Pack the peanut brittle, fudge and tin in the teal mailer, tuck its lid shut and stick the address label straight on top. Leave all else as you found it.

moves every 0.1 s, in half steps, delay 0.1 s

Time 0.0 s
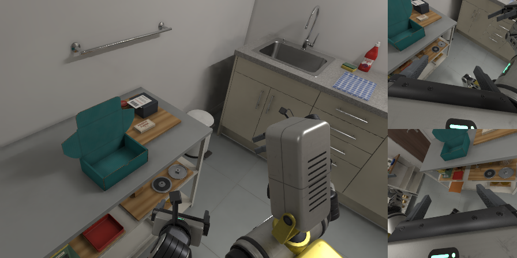C540 R578666428416554496519536591110e662696443 L514660351516553583598501480110e477691278

hold
B503500501
B511500504
B523500509
B535500513
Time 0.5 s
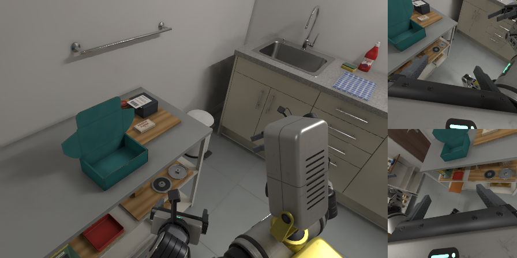C540 R576666430416554496518536592110e660696445 L513660352515553583598501481110e476691279

B544501517
B552501520
B558501522
B563501524
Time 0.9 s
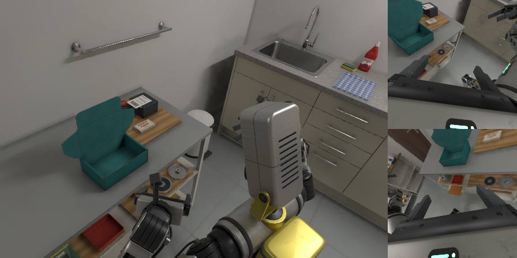C540 R558666445417554491513536592110e643696463 L499660364511553584599501487110e468691288

B565502525
R498500500 B565502525
B563502524
B559501523
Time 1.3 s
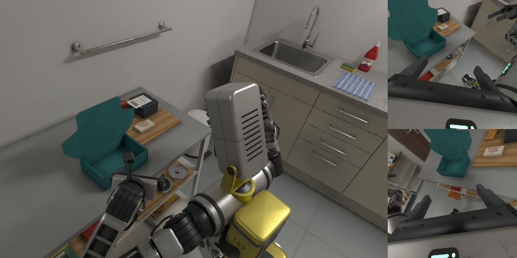C540 R532666465418554485506536593110e616696488 L479660379504553584600501494110e455691301

B554501521
B546501518
B537501515
B527500511
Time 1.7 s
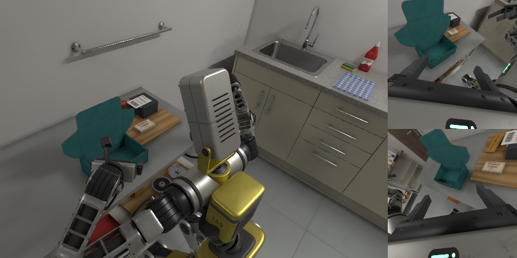C540 R510666479419554480501536593110e591696508 L463660390499554584600501500110e442691311

B516500506
hold
hold
hold
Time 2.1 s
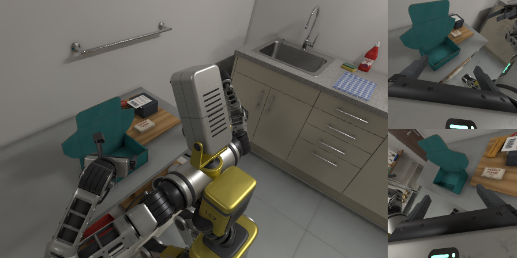C540 R505666482419554478499536593110e582696515 L459660393498553584600501502110e438691314

hold
hold
hold
R482504513501504496460
R461508531503510492460
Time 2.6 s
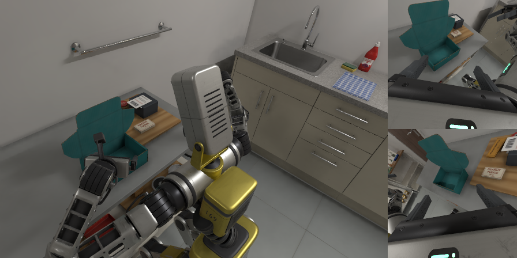C540 R505666482419554478499536593110e583696514 L459660393498553585600501502110e438691314

R438514547506516489472
R425516557506520485500
R418518562507520483500
R417518564507522483500
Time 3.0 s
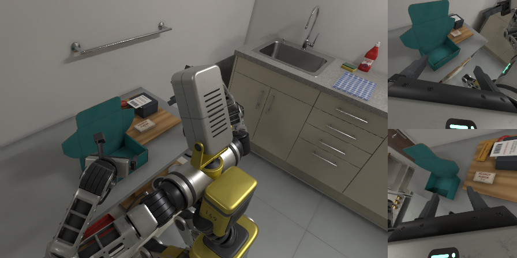C540 R493668492422562489512533594067e574692517 L459660393498553584600501502110e438691314

R417518566507522483500
R417516566507522483500
R417518564507522483500
R417518564509522483500
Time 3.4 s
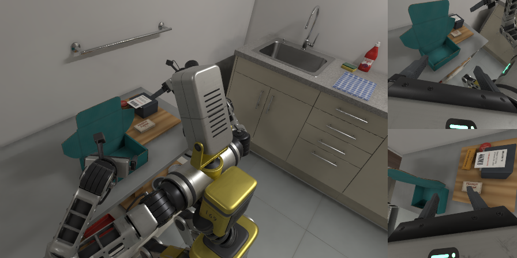C540 R475672506431572503531526592067e559687517 L459660393498553584600501502110e438691314

R418522562509522483500
R419530557508524485500
R420544547506524485500
R424560535506524485500
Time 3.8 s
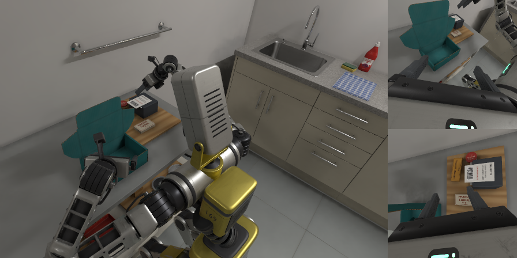C540 R457678520443580518548515586067e543680514 L459660393498553584600501502110e438691314

R432574520506524487500
R440584507506524489500
R446588498505522491500
R452588495505520493500
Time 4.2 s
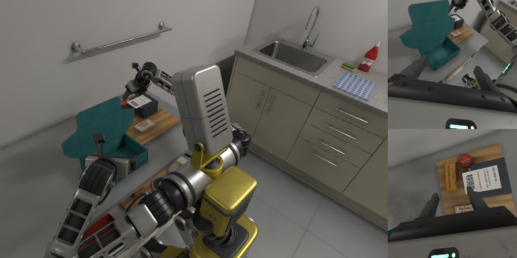C540 R442693526457585530564506576067e530680507 L459660393498553584600501502110e438691314

R462572494503516494500
R475550494501510494500
R486526496
R494508499502502500500
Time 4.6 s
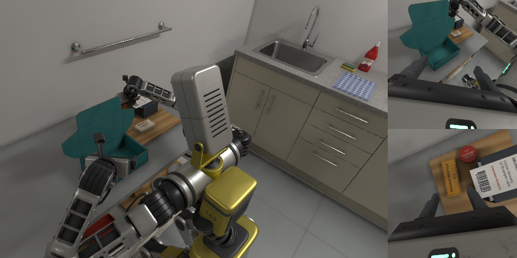C540 R434708525466587536573500568067e521683501 L459660393498553584600501502110e438691314

hold
hold
hold
hold
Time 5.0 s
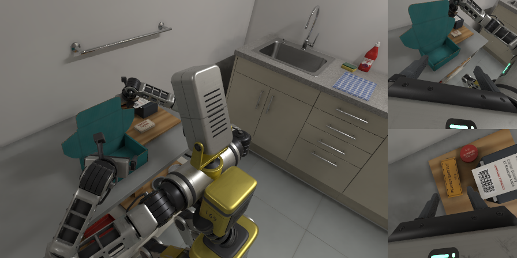C540 R433709525466586537574500568067e521684500 L459660393498553585600501502110e438691314

hold
R495520507
R488540514
R483556518
R481560517
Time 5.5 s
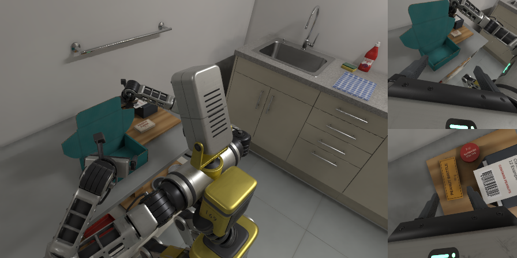C540 R432715527466586537574500568067e520685500 L459660393498553585600501502110e438691314

R485550516
R490538511
R493530507
R493526505
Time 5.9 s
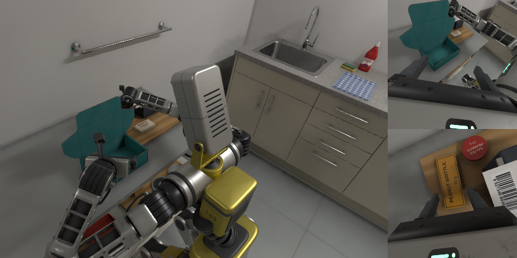C540 R429725530466587537574500568067e518689497 L459660393498553585600501502110e438691314

R495514503
hold
R500500500
R500500500500498500460
R500500500500500500460
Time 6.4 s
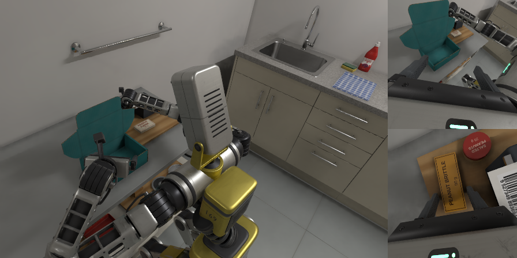C540 R428728530466586537574500568067e517690496 L459660393498553585600501502110e438691314

R500500500500500500460
R500500500500500500490
R500500500498500500490
R500500500500500500490
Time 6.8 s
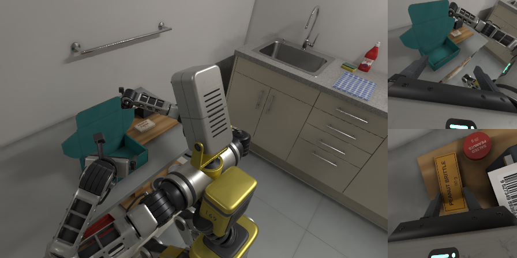C540 R428728530466586537573500568051e517690496 L459660393498553585600501502110e438691314

R500500500500500500500
hold
hold
hold
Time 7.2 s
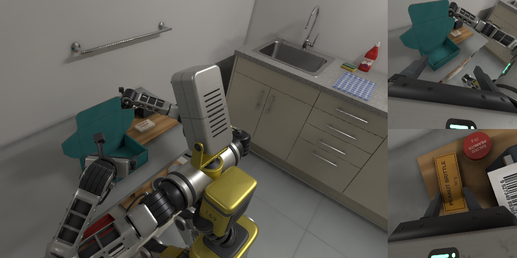C540 R428728531466587537573500568051e517690496 L459660393498553585600501502110e438691314

hold
R500478498
R500454498500498500500
R501432496500490500500e499474504
R501418492500484500500e501472504
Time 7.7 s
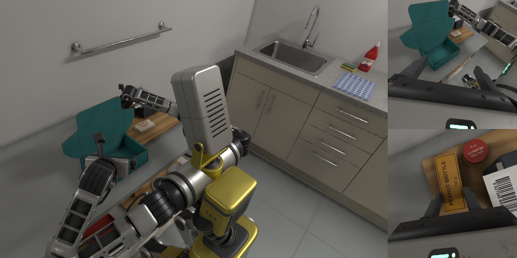C540 R428721530466587536572500569051e517688496 L459660393498553585600501502110e438691314

R502406488500476500500e503462507
R505398482500470500500e505454509
R521402479500466500500e523460522
R542414474500466500500e537476534
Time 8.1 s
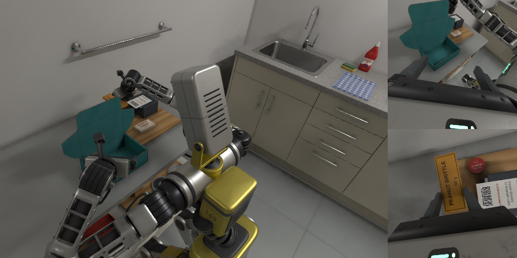C540 R429701527459587529557500582051e518680498 L459660393498553585600501502110e438691314

R567438472500468500500
R586464468500470500500
R598484468498472500500
R604496469498476498500
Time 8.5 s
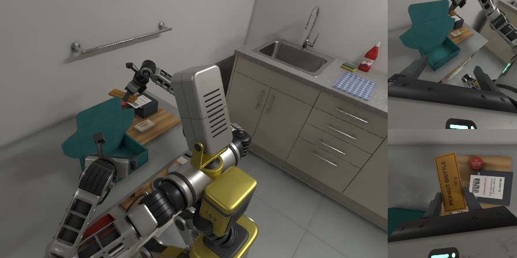C540 R445688520453586519536499593051e530679507 L459660393498553585600501502110e438691314

R604500469498478498500
R604502469498478500500
R603502471498476500500
R602500467498476498500e592506520
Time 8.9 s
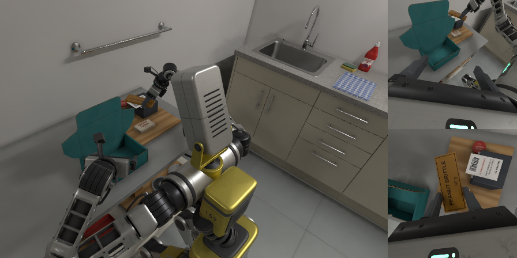C540 R467688513450586510519500598051e548685515 L459660393498553585600501502110e438691314

R596500456498474498500e587498513
R584502442498472498500
R548504422498470498500
R508502404498468498500
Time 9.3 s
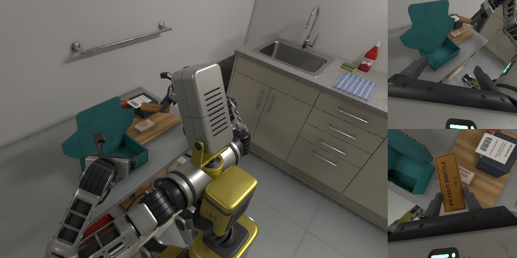C540 R486688502450586500499499600051e566686518 L459660393498553585600501502110e438691314

R473502399498470500500
R454502402500474500500
R448500405500476500500
R446500405500476500500
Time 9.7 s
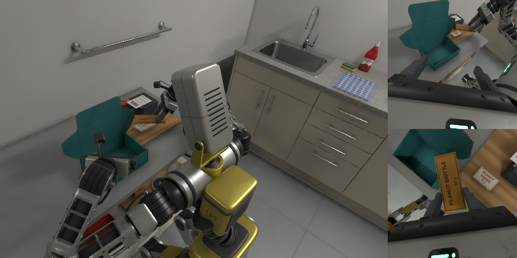C540 R479688480452587489477500597051e556686516 L459660393498553584600501502110e438691314

R446500405498476502500
R445500407498476502500
R443502410500476502500
R440510414500476500500
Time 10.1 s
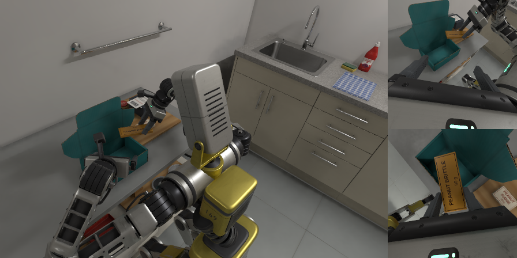C540 R467688460455587480460500591051e537684511 L459660393498553584600501502110e438691314

R434528429500474500500
R428546453500474502500
R428562483498476502500
R432568506498478502500
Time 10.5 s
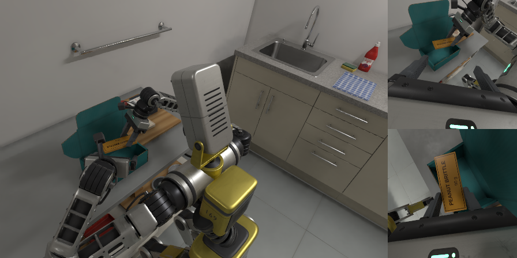C540 R452696447460587472443500582051e523685502 L459660393498553584600501502110e438691314

R449560515500484502500
R465542515500490502500
R482522511
R495508505
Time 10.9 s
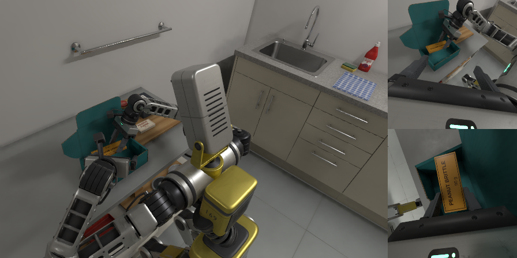C540 R442707449463587467434500575051e520690498 L459660393498553584600501502110e438691314

hold
hold
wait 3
R497522506
R497550510
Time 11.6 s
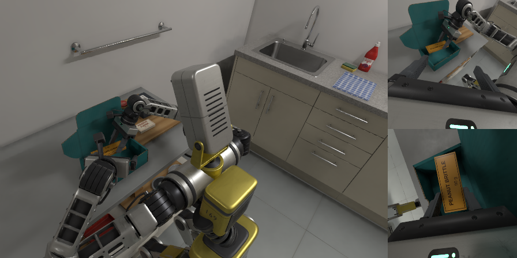C540 R441707450462587467434500575051e520691498 L459660393498553585600501502110e438691314

R499572508
R500580502
R500570500
R500554500
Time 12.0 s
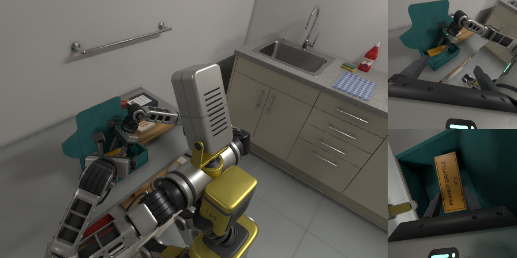C540 R441721451462586467434500575051e523698498 L459660393498553585600501502110e438691314

R500538500
R500526500
R502514502
R500504500500500500514
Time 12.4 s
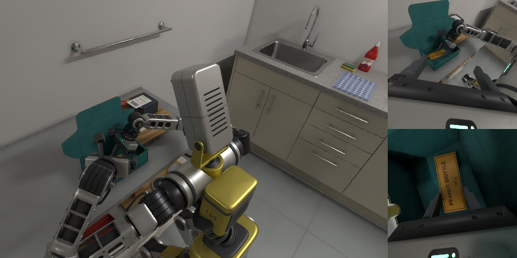C540 R441731451462587467434500575051e525703498 L459660393498553585600501502110e438691314

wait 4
R500500500
hold
hold
R500478500
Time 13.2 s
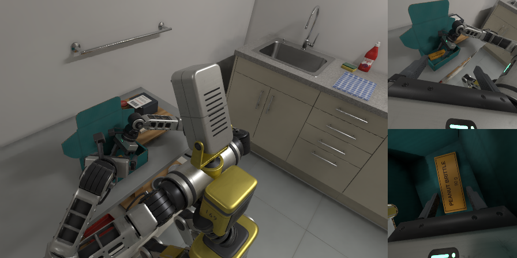C540 R441731451462587467434500575065e525703498 L459660393498553585600501502110e438691314

R500452500
R500424500e484470502
R505410505
R527418522502500498500
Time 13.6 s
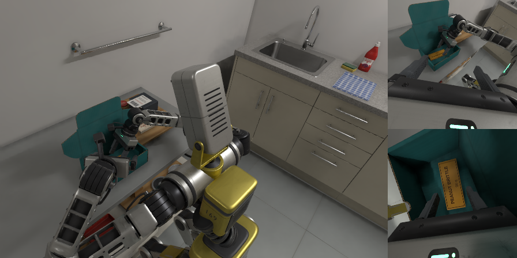C540 R441722451462586467434500575065e523699498 L459660393498553585600501502110e438691314

R550436542505500495500
R568460559505502493500
R577474564505502493517
R581480567507502493500
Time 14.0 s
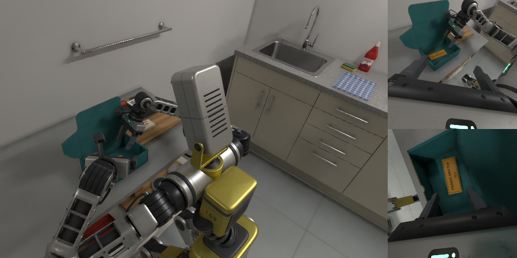C540 R451707459465588470435500576065e528692504 L459660393498553585600501502110e438691314

R578480570507502493500
R569484579507500491500
R556492587507498491500
R532502596507494491500
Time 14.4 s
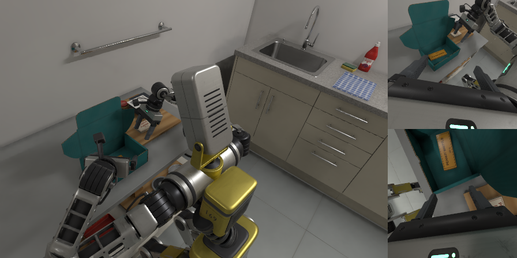C540 R468703474469592475436499576082e542689512 L459660393498553585600501502110e438691314

R509510600507492491500e528476512
R489516601507490491500e507474505
R475520599507490493500
R468524594507488495500
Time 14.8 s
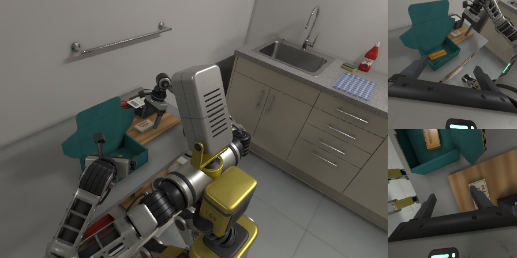C540 R471704496476595478431500573082e548685515 L459660393498553585600501502110e438691314

R468524590507488495500
R473518573505490495500
R480514552505494497500
R490508527
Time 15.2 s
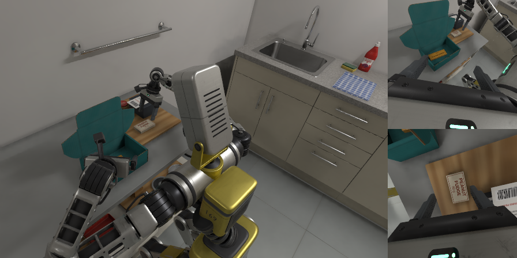C540 R466709515482596479425501566082e541682513 L459660393498553585600501502110e438691314

hold
R498500500
R498500500
hold
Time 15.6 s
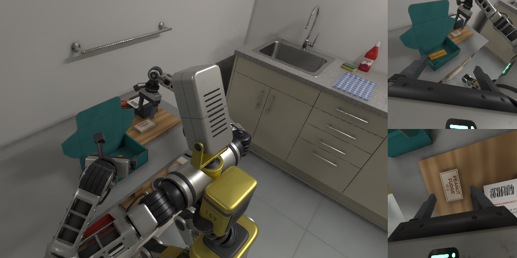C540 R464710518483596480425500566082e540681512 L459660393498553585600501502110e438691314

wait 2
R494518489
R485538478
R480554471
R478560468
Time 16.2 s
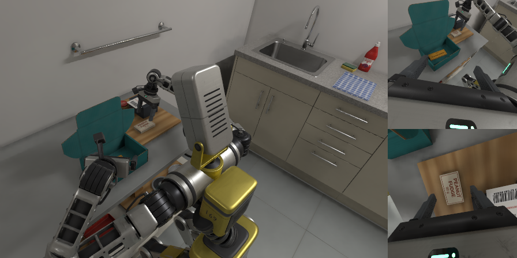C540 R463714516483597480425500566082e539683512 L459660393498553585600501502110e438691314

R482552473500498500500
R489538482
R493530491
R495528495
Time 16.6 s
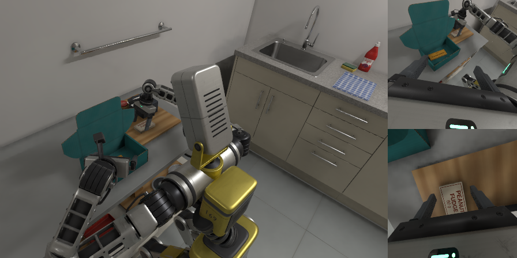C540 R459725511483597480424500565082e537689510 L459660393498553585600501502110e438691314

R496516497
hold
hold
R500500500500500500460
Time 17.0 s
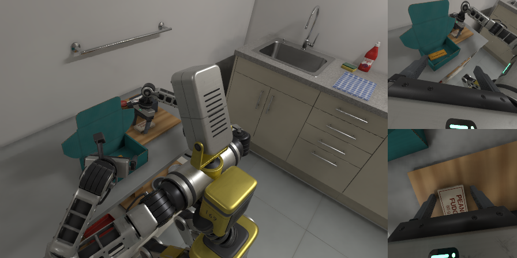C540 R458729510483597480424500565082e537691510 L459660393498553585600501502110e438691314

R500500500500500500460
R500500500500500500460
R500500500500500500490
R500500500500500500490
R500500500500500500490
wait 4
R504478501500502500500
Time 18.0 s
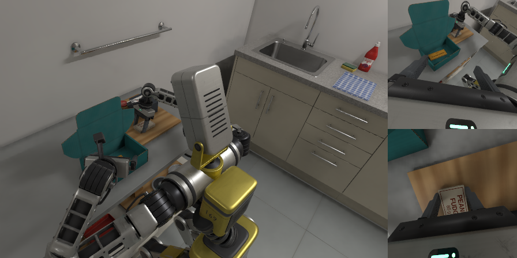C540 R458729510483597480424500565057e537691510 L459660393498553585600501502110e438691314

R509458505500506500500
R526452518500514500500
R544458529500524500500
R559470539500532500500
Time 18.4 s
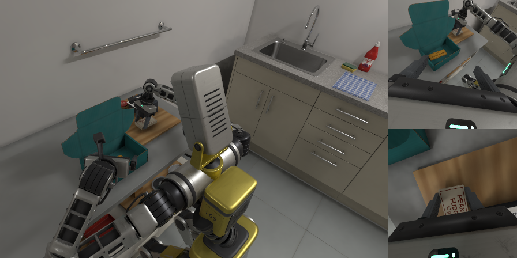C540 R461722512482597481428500569057e540688511 L459660393498553585600501502110e438691314

R566478542500536498500
R569480539498536498500
R567478526498534500500
R557476484500524500500
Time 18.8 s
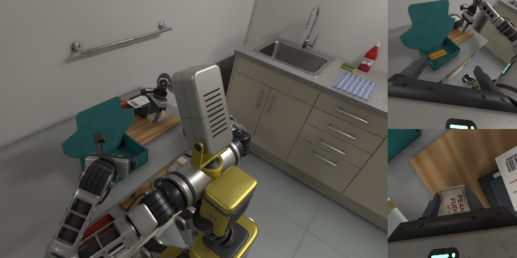C540 R475716520478597487448500586057e554687516 L459660393498553585600501502110e438691314

R541476441
R513482413500490498500
R491488398498478498500
R480490392498474500500
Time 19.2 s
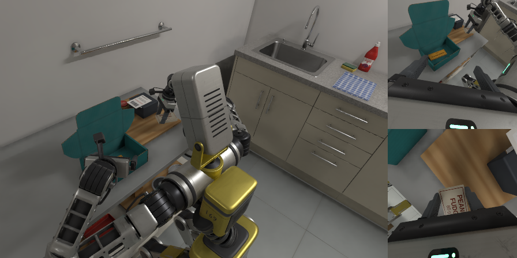C540 R483711510477597489455500589057e563687517 L459660393498553585600501502110e438691314

R480490392500472500500
R480490392500472500500
R480490394500474500500
R477492395500474500500
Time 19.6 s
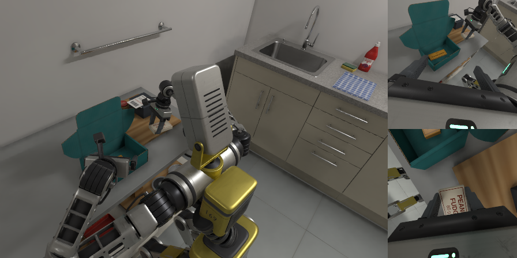C540 R479709486480597484438500579057e552687516 L459660393498553584600501502110e438691314

R471490397498474500500e435478478
R458488401498474500500e428468471
R447486411500476500500
R430488427500480500500
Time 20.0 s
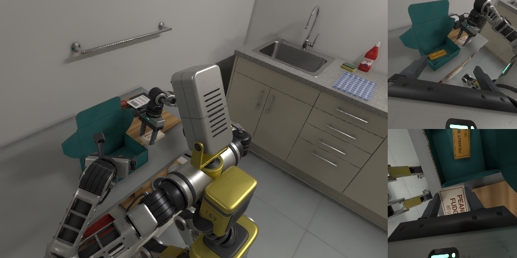C540 R471707464484597480424500565057e536683510 L459660393498553584600501502110e438691314

R416490441500486502500
R406500453500496502500
R407508462500506502500
R423512472500512502500
